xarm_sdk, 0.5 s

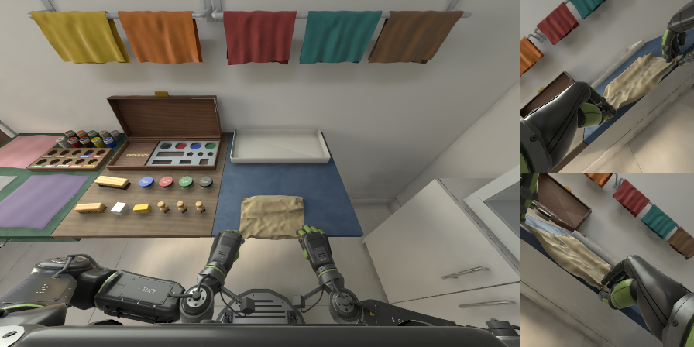R 331 -140 807, 63 14 -76, 74 16 65, 11, tips 15 33 125, 21 59 126, 4 59 126, -12 57 122, -28 58 109. L 306 68 829, 48 -12 -87, -84 23 -50, 0, tips 15 -47 124, 24 -49 125, 5 -45 125, -13 -47 122, -28 -49 109. Base. Head 0 49. Camera 98 0 1404, 66 0 -75, 0 -100 0
right.set_servo_cartesian([330.9, -140.0, 806.6, 139.5, -0.3, 102.0])
right.set_gripper_position(101)
right.move_thumb(15.1, 32.9, 124.6)
right.move_index(20.9, 59.3, 125.6)
right.move_middle(3.7, 59.3, 125.5)
right.move_ring(-12.4, 57.3, 121.5)
right.move_little(-27.7, 58.5, 109.3)
left.set_servo_cartesian([305.7, 68.4, 829.0, -150.1, 0.5, -105.3])
left.set_gripper_position(0)
left.move_thumb(14.7, -47.4, 124.3)
left.move_index(24.5, -49.0, 125.3)
left.move_middle(4.8, -45.4, 124.6)
left.move_ring(-12.8, -47.3, 121.7)
left.move_little(-27.9, -49.1, 109.3)
base.move(0.0, 0.0, 0.0)
head.move(0.1, 48.7)

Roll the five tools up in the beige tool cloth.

right.set_servo_cartesian([332.0, -140.2, 813.3, 139.5, -0.2, 102.0])
right.set_gripper_position(0)
right.move_thumb(15.1, 43.7, 124.7)
right.move_index(21.0, 48.0, 124.9)
right.move_middle(3.7, 47.9, 125.6)
right.move_ring(-12.4, 47.8, 121.6)
right.move_little(-28.0, 48.9, 109.4)
left.set_gripper_position(1)
left.move_thumb(17.1, -66.4, 116.1)
left.move_index(19.7, -37.1, 120.3)
left.move_middle(4.8, -41.0, 122.5)
left.move_ring(-12.8, -47.5, 121.8)
